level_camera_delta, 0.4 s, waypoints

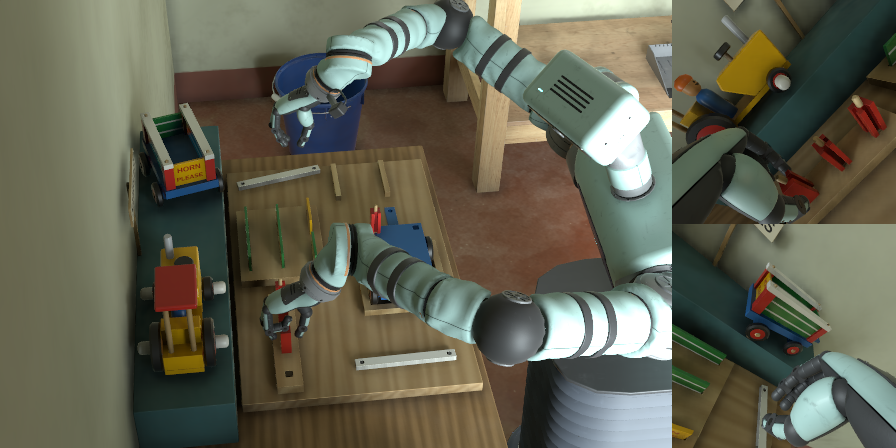R -79 1181 1551, 0 100 0, -97 0 23, 14, tips 13 26 104, 18 53 105, 3 53 105. L -82 1267 1178, 0 100 1, 99 0 12, 15, tips 13 -20 104, 13 -59 105, 6 -36 62. Base. Camera 1339, 0 66 75, 100 0 0

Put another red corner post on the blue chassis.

R500500500500500500501t500500500i500500500m500500500 L500500500500500500495t500496500i500503500m500500499 B500500500
